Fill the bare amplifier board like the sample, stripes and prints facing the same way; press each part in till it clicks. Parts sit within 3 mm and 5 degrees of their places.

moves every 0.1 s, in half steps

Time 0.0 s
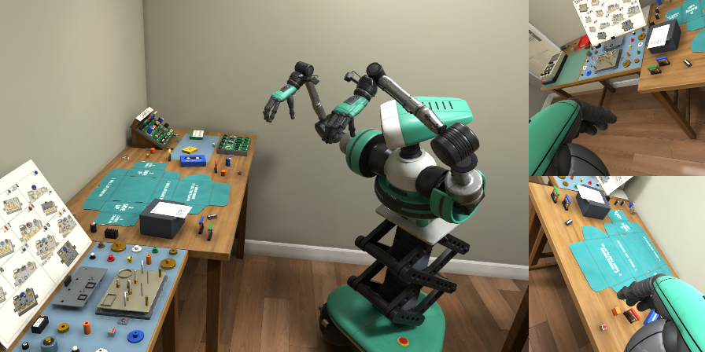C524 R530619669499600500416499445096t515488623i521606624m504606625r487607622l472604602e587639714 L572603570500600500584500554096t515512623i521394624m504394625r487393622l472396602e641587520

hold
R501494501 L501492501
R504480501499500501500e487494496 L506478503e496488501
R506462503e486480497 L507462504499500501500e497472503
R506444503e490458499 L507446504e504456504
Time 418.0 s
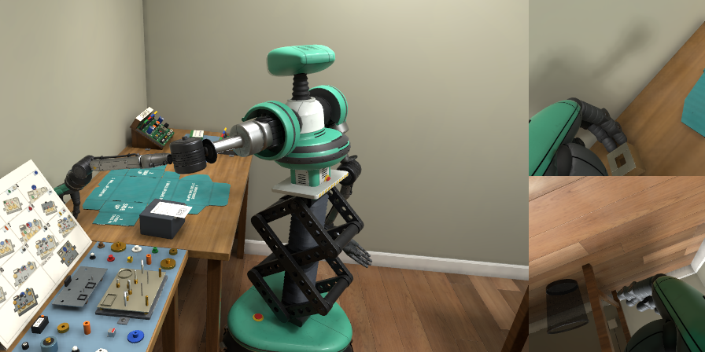C524 R637775649562501421551576541096t515488623i521606624m504606625r487607622l472604602e607672661 L354681554500600500595500469032t515477624i524430625m507431626r490460566l479461560e457613531

Lt500496500i500505500m500506500
Lt500496500i500505500m500506500
Lt500501500i500505500m500501499
Lt500497500i500501500m499502499
Lt501492498i500501499m499504498r500500499l500500499
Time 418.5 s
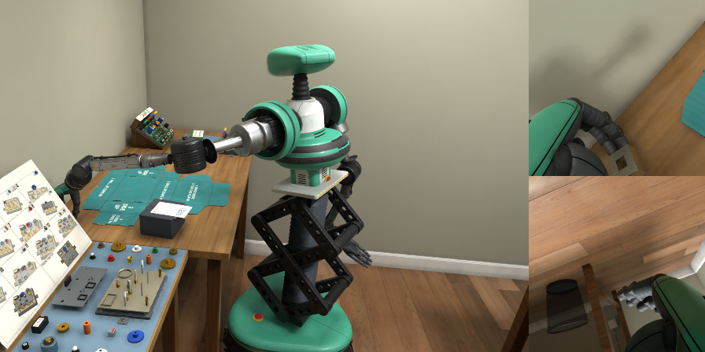C524 R637775649562501421551576541096t515488623i521606624m504606625r487607622l472604602e607672661 L354681554500600500595500469028t515477625i524434626m506435625r490460566l479461560e457613531

Lt501487497i499503499m500505498r500500497l500500497
Lt501487497i499505499m500506498
Lm500507498r500500497l501500497
L500492500i499506498r500500497
L501482501l501499498
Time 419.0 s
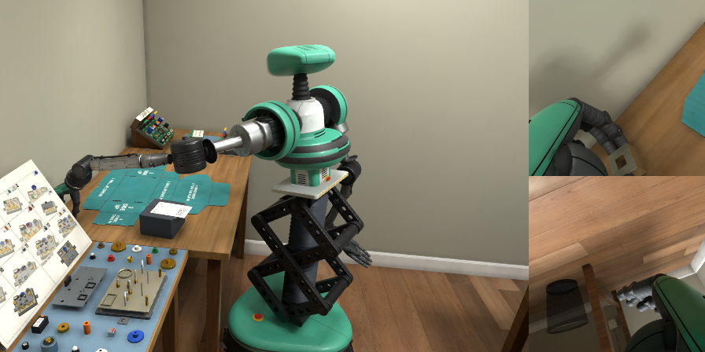C524 R637775649562501421551576541096t515488623i521606624m504606625r487607622l472604602e607672661 L354680554500600500595500469025t515475624i523434625m507435626r491460561l479461556e457613531

L508468500r499500497l500500498
L514460500
L520464503500508500500i500505499r500499497l500500498
L523474508500518500500
L530484516500530500500
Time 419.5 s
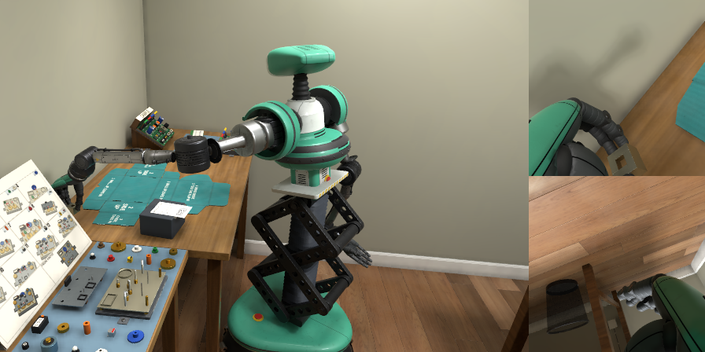C524 R637775649562501421551576541096t515488623i521606624m504606625r487607622l472604602e607672661 L358673555500600500592500461026t515475624i524434625m507435626r491459558l479460553e461611527

L535488518500538500500t500488497r499499498l500499499
L541490521501542499500
L542490520501542499500
L542494520501542499500r500498499l500499499
L541494521500542500500
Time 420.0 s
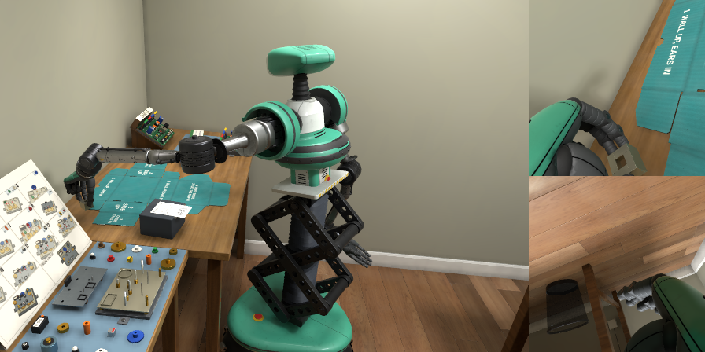C524 R637775649562501421551576541096t515488623i521606624m504606625r487607622l472604602e607672661 L367671559500600500575500434026t515475624i524434625m507435626r490458556l478459552e465609523

L541494521500542500500
L541496521501542499500
L542496520500542497500
L542498520500542497500
L541496521500542500500
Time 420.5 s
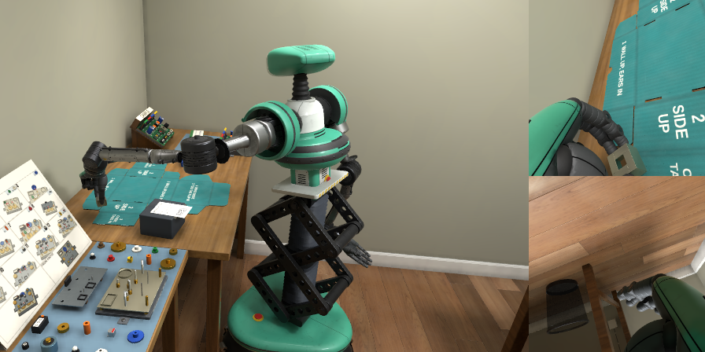C524 R637775649562501421551576541096t515488623i521606624m504606625r487607622l472604602e607672661 L379670565500600500544500410026t515475624i524434625m507435626r490457556l478458551e467608522

L541498521500542500500
L541498521500542500500
L542498520501542499500
L541498518501542499500
L542498520500542497500
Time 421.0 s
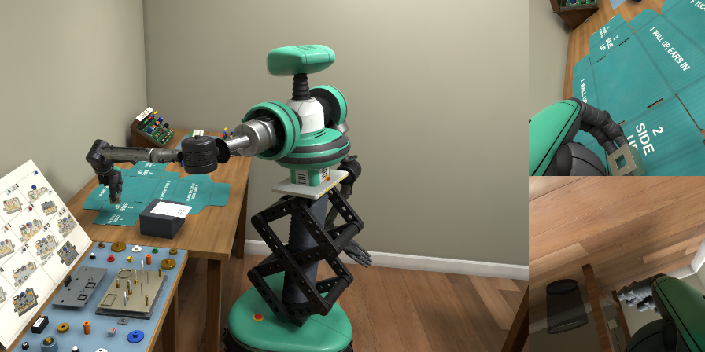C524 R637775649562501421551576541096t515488623i521606624m504606625r487607622l472604602e607672661 L388669570499600500512500401026t515475624i524434625m507435626r490457556l478458551e467608521

L541500521499542499500
L541500521499542499500
L541500521501542499500
L541500521501542499500
L537500520501538499500
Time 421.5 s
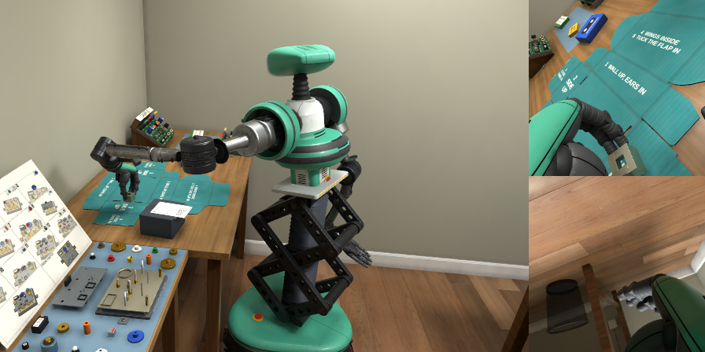C524 R637775649562501421551576541096t515488623i521606624m504606625r487607622l472604602e607672661 L400669575500600500472500404026t515475624i524434625m507435626r490457556l478458551e466609522

L533498516499532499500
L525498511499524499500
L517498508500518500500
L508500506
hold
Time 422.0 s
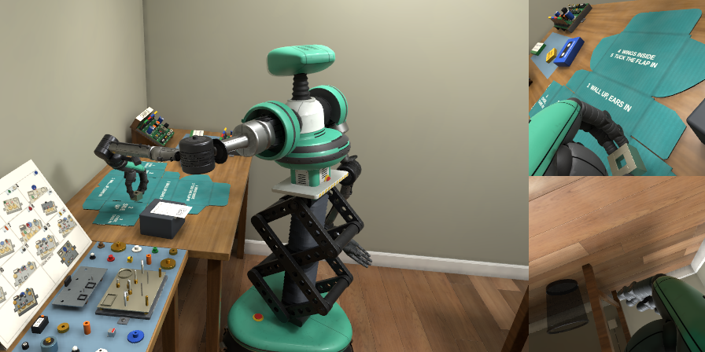C524 R637775649562501421551576541096t515488623i521606624m504606625r487607622l472604602e607672661 L404669578500600500457500410026t515475624i524434625m507435626r490457556l478458551e465609523

hold
hold
B501499497
B504497487
B509493471
B515489456
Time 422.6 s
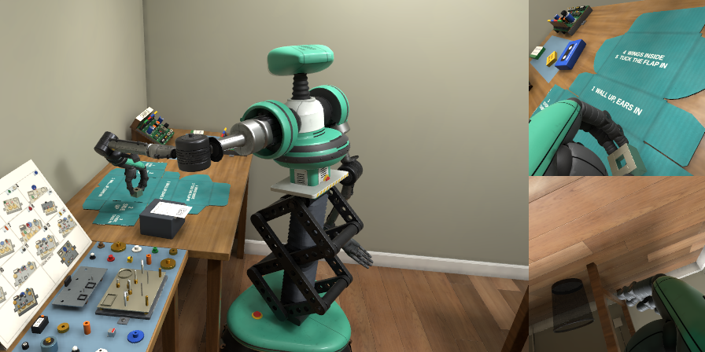C524 R638775647558501418553575538096t515488623i521606624m504606625r487607622l472604602e608672661 L402669587500600501452501412026t515475624i524434625m507435626r490457556l478458551e461609528

B519486443
B522483433
B524481425
B525480421
B525480420
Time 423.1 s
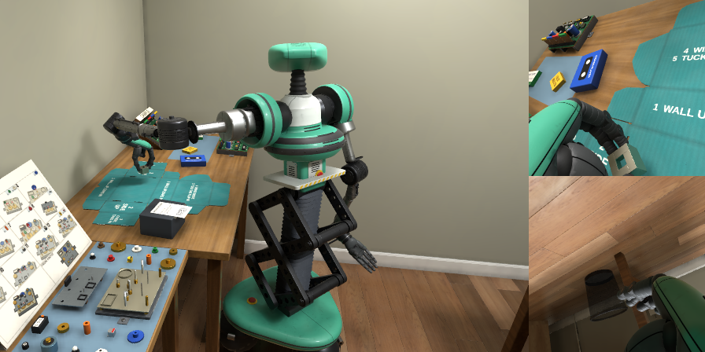C524 R639775640536501407561575524096t515488623i521606624m504606625r487607622l472604602e613672661 L396669641500600500432500426026t515475624i524434625m507435626r490457556l478458551e440609566

B524481423
L501498499 B522482430
B519485439
B515488451
B511492466
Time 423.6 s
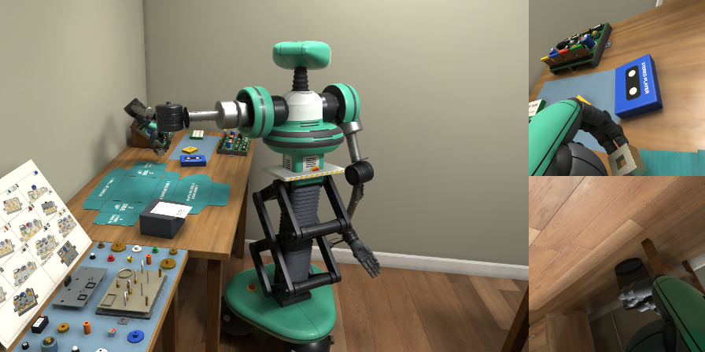C524 R639775634515501401565576510096t515488623i521606624m504606625r487607622l472604602e618672660 L401669687500600500418500443025t515475624i524434625m507435626r490457556l478458551e428609607

B506495482
B504498490
B506500485
B512500471
B518498455
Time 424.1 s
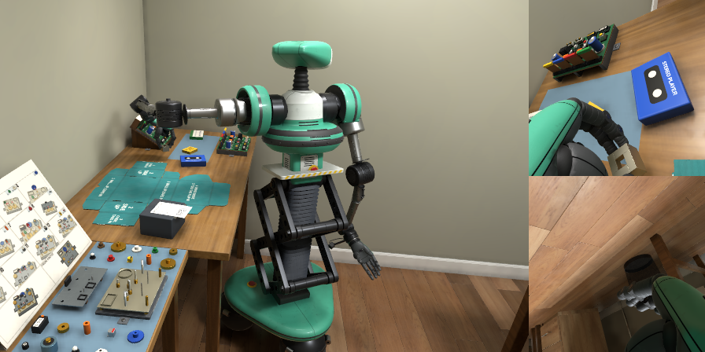C524 R637775631508501400565576506096t515488623i521606624m504606625r487607622l472604602e619672659 L404669700500600501414500448025t515475624i524434625m507435626r490457556l478458551e425609619

B524496442
B528496432
B531496425
B532495421
B532495420
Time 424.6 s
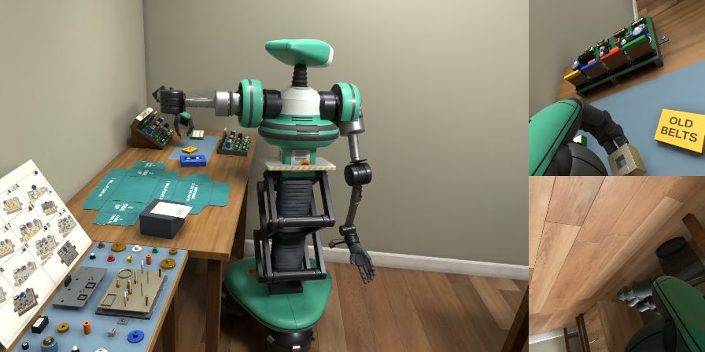C524 R627775626483501401565575490096t515488623i521606624m504606625r487607622l472604602e616672657 L418669750500600500404500471025t515475624i524434625m507435626r490457556l478458551e419609663

B530495424
B528496431
B524497441
B519498452
B513498467
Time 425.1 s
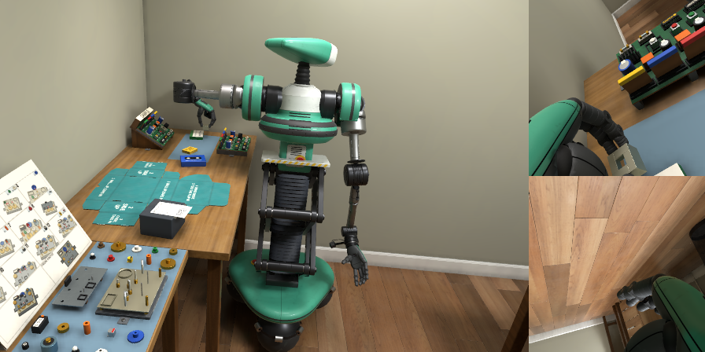C524 R618775623463501407561575476096t515488623i521606624m504606625r487607622l472604602e614672655 L440670789500600500400500492025t515475624i524434625m507435626r490457556l478458551e422609706

B507499483
hold
hold
hold
hold
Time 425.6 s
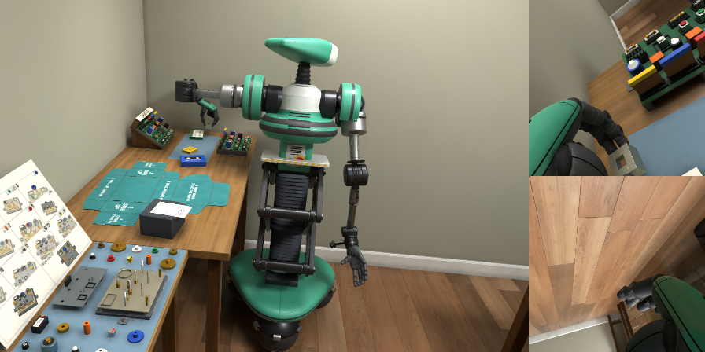C524 R617775622461501408561575475096t515488623i521606624m504606625r487607622l472604602e613672655 L442669791500600500400500494025t515475624i524434625m507435626r490457556l478458551e424609711

hold
L501478482500510500500
L501458459500524500500
L506448432500542500500
L513458414499556499500
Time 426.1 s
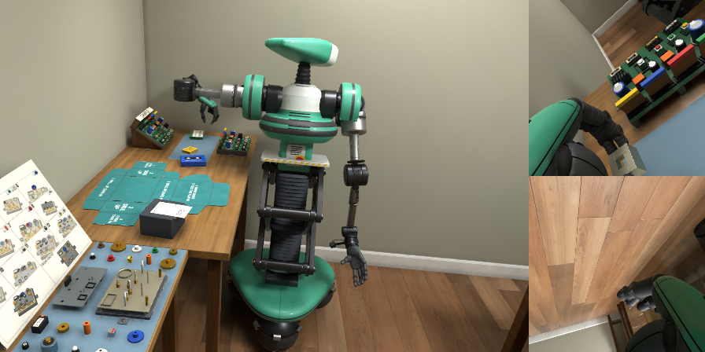C524 R617775622461501408561576475096t515488623i521606624m504606625r487607622l472604602e613672655 L443662782500600501401500514025t515475624i524434625m507435626r490457556l478458551e423607707

L520468409499566499500
L528478415497568497500
L537484426496568499500
L544490436496568499500
L552496448499568499500
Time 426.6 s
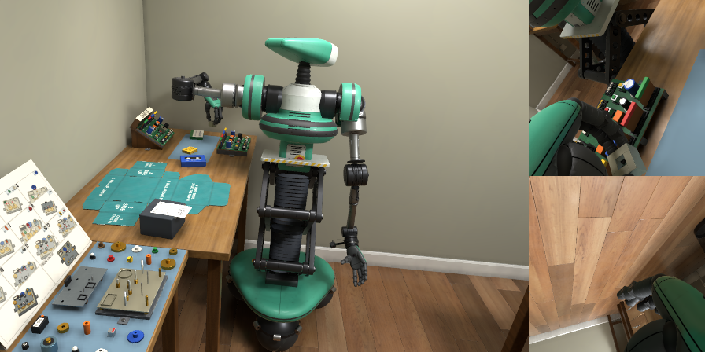C524 R617775622461501408561576475096t515488623i521606624m504606625r487607622l472604602e613672655 L451657763501600500425501566025t515475624i524434625m507435626r490457556l478458551e422604701

L559500458499568499500
L568504469499568499500
L575508479497568497500
L583516490497568497500
L589522499499566499500
